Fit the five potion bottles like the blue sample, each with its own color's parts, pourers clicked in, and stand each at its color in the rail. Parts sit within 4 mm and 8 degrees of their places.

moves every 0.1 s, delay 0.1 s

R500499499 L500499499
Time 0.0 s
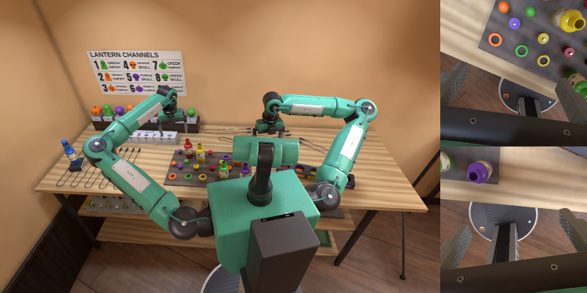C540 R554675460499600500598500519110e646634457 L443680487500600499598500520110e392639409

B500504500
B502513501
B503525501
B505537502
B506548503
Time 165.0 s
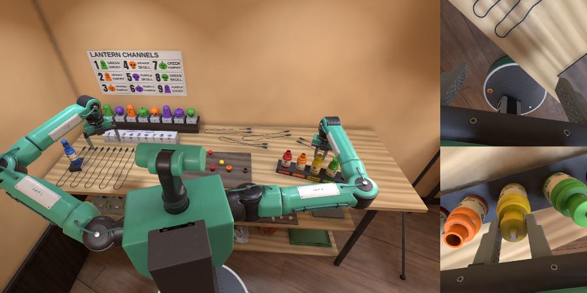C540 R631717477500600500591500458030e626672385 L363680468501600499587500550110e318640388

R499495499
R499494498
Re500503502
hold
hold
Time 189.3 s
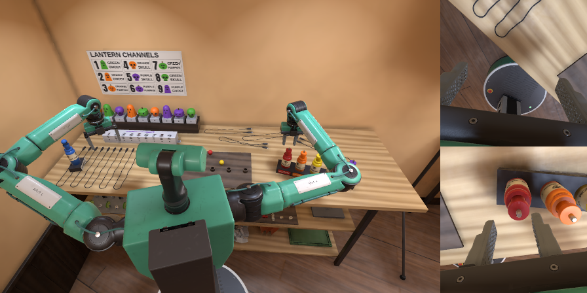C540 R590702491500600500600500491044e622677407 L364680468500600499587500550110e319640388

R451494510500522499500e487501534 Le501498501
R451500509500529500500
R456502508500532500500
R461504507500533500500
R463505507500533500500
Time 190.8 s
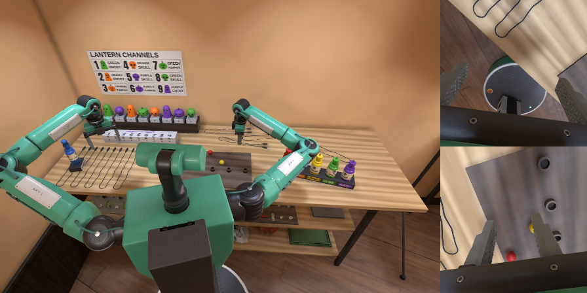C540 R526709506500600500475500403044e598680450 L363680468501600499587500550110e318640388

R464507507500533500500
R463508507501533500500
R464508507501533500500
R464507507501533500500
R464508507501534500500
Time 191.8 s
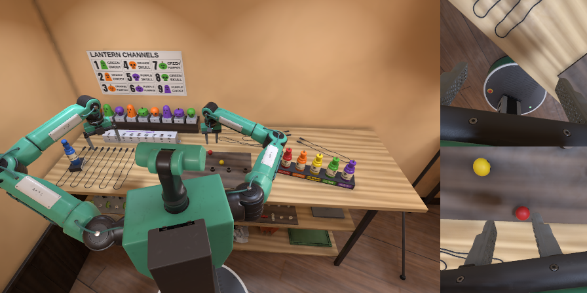C540 R486718516500600500400500493044e567684471 L363680469501600499587500550110e318641388

R464508507500533500500
R465509507500533500500
R465509507501533500500
R465509507501533500500
R464509507501533500500
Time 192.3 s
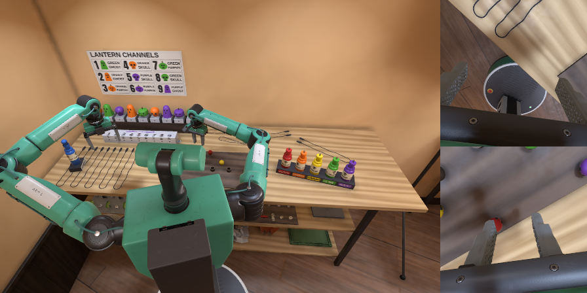C540 R466723520500600500415500553044e549686477 L363680469501600499587500550110e318641388

R462511507501533500500
R460513508501532500500
R456516509500528500500
R454520509500522501500
R463522507501513501500
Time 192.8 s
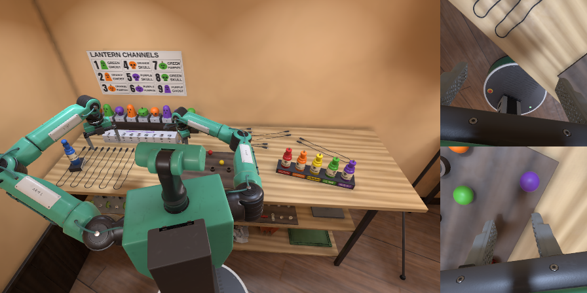C540 R440733526500600499461501592044e520689479 L363680468501600499587500550110e318641388

R479520504501505500500
R492511502
hold
hold
hold
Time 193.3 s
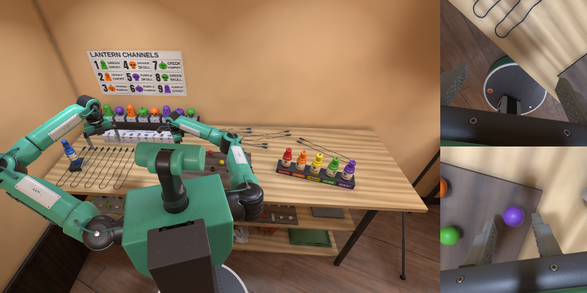C540 R435738528500600500465500594044e514691478 L363680468501600499587500550110e318641388

hold
R501499499
R502499499
R503499499
hold
hold
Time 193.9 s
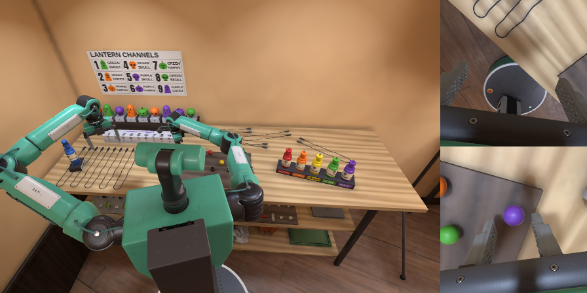C540 R435738528500600500465500594044e514691479 L363680468501600499587500550110e318641388

hold
R502511499
R502522500
R502522500
R501514499
R501507499
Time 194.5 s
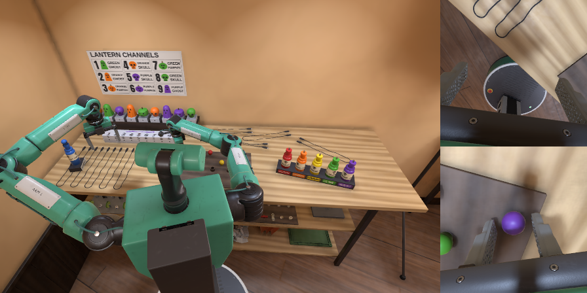C540 R435745528500600500465500594044e514695478 L363680469501600499587500550110e318641388

hold
hold
R502499499500501500460
R502499499500501500460
R501499499500500500460
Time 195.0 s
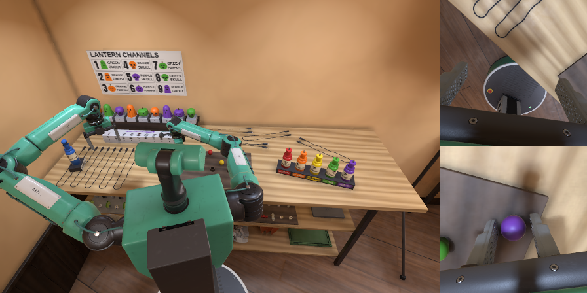C540 R435747528500600500466500594029e514696478 L363680468501600499587500550110e318641388

hold
hold
hold
R505486498
R511473495
R525467489500502501500
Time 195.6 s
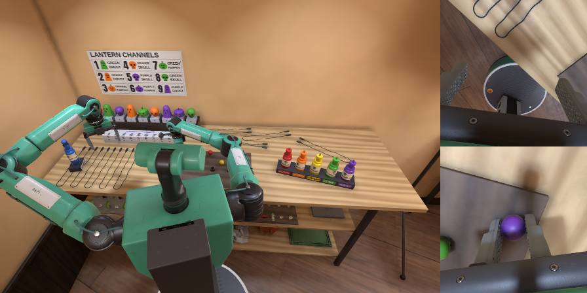C540 R436746528501600500465500594028e515695478 L363680469501600499587500550110e318641388

R540468484500504500500
R551472480500507500500
R555477478499509500500
R557482477499512500500
R558484476499515500500
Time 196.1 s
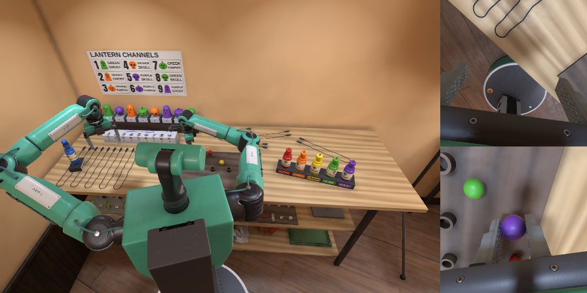C540 R456730519500600501474499597028e540691478 L363680468501600499587500550110e318641388

R559487477499516499500
R560488477499516499500
R560489477499516500500e555494478
R560489478499516500500e555493474
R560490478499512500500e551495471
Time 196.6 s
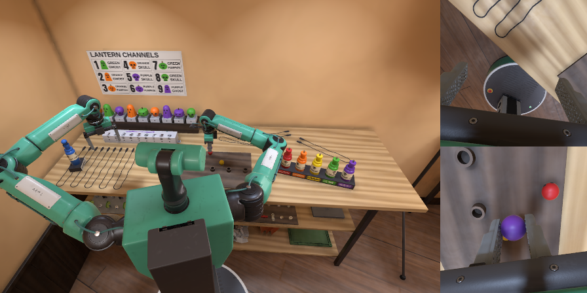C540 R488723507500600501503499600028e571690469 L363680469501600499587500550110e318641388

R560491479499508500500
R560490480499507500500
R560490480499508499500
R560491480499509499500
R560491481500511500500
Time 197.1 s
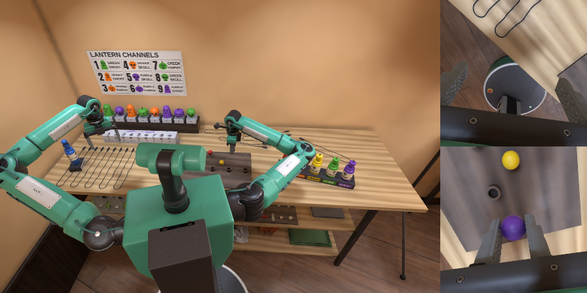C540 R520718495500600501521499598028e598686450 L363680468501600499587500550110e318641388

R561490482500513500500
R561490482499514500500
R560490483499515499500
R560490484500516499500
R560490485500517500500
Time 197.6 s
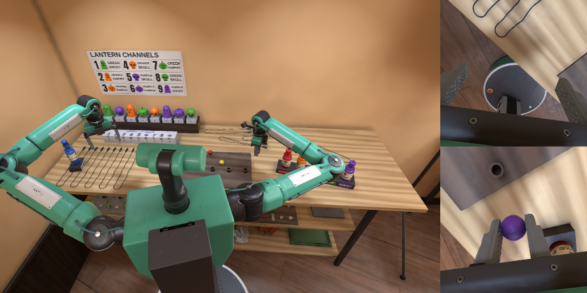C540 R553713485500600500544500590028e617681422 L364680468501600499587500550110e318641388

R560490485500518500500
R560490486500519499500
R560490487500519499500
R560490488500519500500
R560490488500520500500e504495469
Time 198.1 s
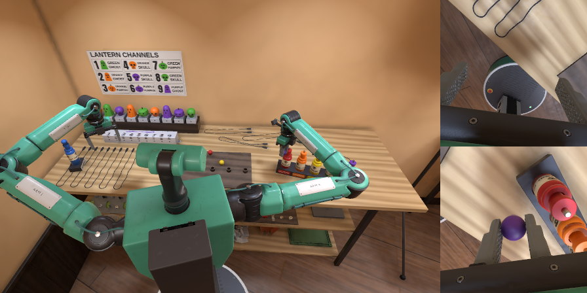C540 R589708477500600500574500567028e625673391 L364680468501600499587500550110e318641388

R561490488500520499500e502497476
R561490489500519499500e501496480
R561491490500519499500e501498483
R560491490500520499500
R561492490500520499500
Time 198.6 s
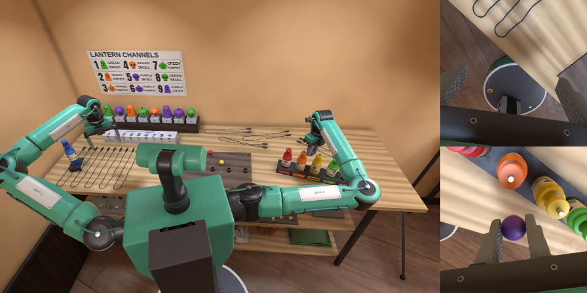C540 R619704471499600500592501539028e626671381 L364680469501600499587500550110e318640388

R561493490500519499500
R561493492500517499500
R560495492500514499500e500503510
R556499493500510499500
R550502494500505498500
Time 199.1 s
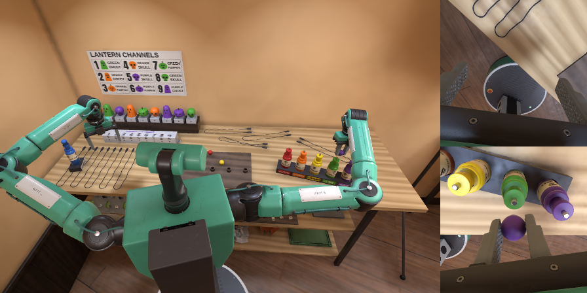C540 R653701466499600500600501507028e626670380 L364680469501600499587500550110e318640388

R535507495500502498500
R519512497
R508508499
hold
hold
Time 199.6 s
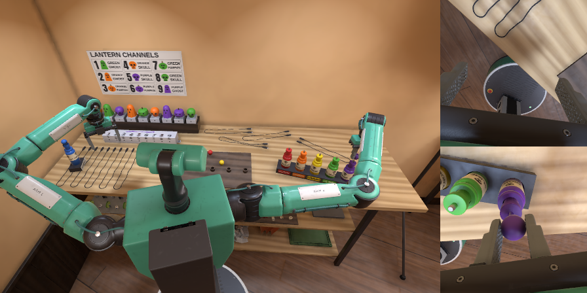C540 R670705464500600500600500501028e626671384 L364680469501600499587500550110e318641388

hold
R499499499
hold
R498499499
R497499499
hold
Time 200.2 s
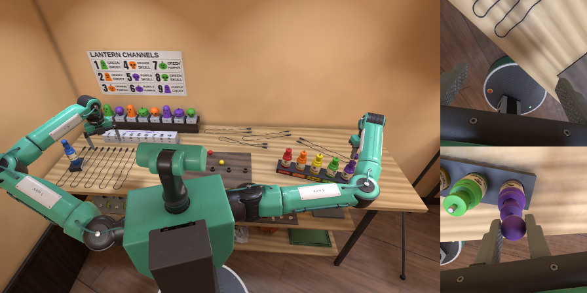C540 R669705464500600500600500502028e626671384 L364680469500600499587500550110e318641388

hold
hold
R498497497
R497497496
R498497497
hold
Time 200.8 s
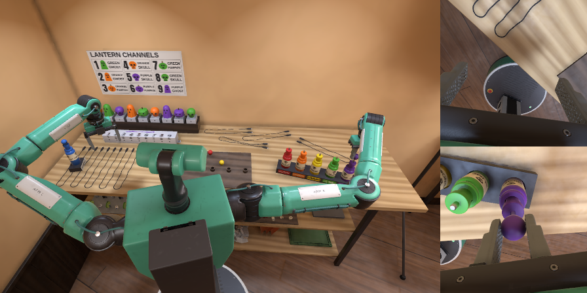C540 R669705463500600500600500502028e626670383 L364680468501600499587500550110e318641388

hold
hold
hold
R499500498
R499502498
R499503499
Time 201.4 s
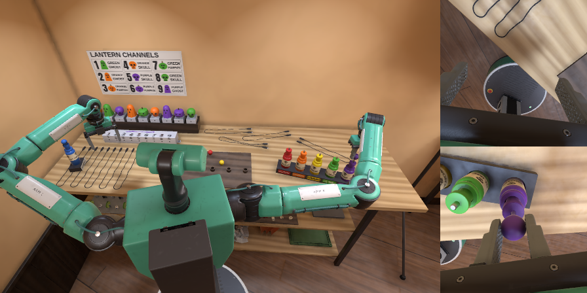C540 R668705463500600500600500502028e626670383 L364680469501600499587500550110e318641388

R499503499
R499503499
R499503499
R499503499
R500503498
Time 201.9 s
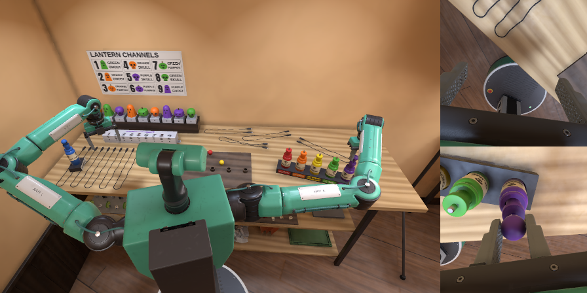C540 R668707463500600500600500502028e626670382 L364680469501600499587500550110e318641388

R500504498
R499504499
R499503499
R499503499
hold
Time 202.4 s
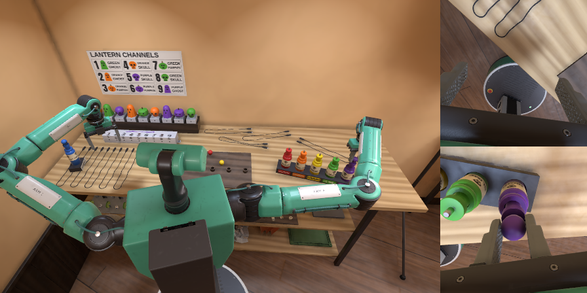C540 R668710463500600500600500502028e626670382 L364680469501600499587500550110e318641388

hold
hold
R500499498500500500514
hold
hold
R499499499
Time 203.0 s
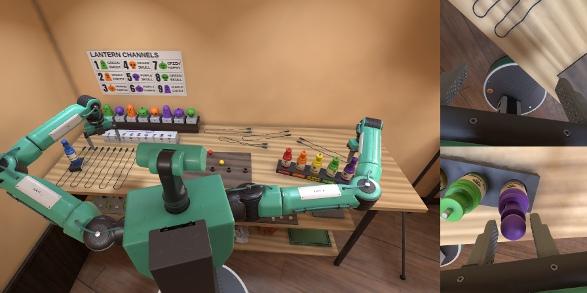C540 R668711463500600500600500502042e626670381 L364680469501600499587500550110e318641388

R499491499
R499477499
R496468500
R490466501e500503510
R477472503500498500500
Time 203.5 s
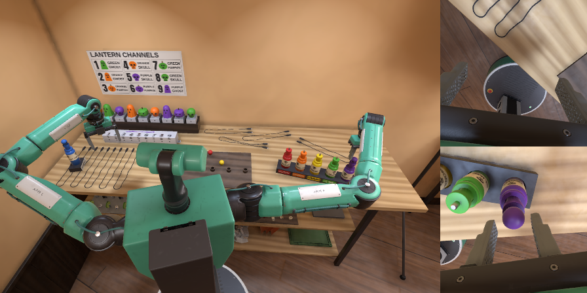C540 R668703463500600500600500502042e626670383 L364680469500600499587500550110e318641388

R460481505500496500500e500494496
R447491507500492500500e499483489
R439497509500487500500e497474488
R436502509500483501500e496472492
R435506510500479501500e497481499
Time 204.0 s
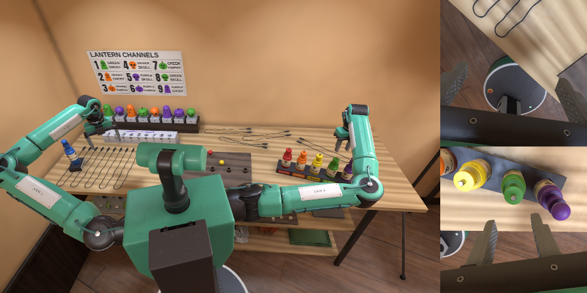C540 R646695467501600500599499514042e625664380 L364680468500600499587500550110e318641388

R435508510500477501500
R436509510500476501500
R436510510500476501500
R435511510500476501500
R435511509500476501500
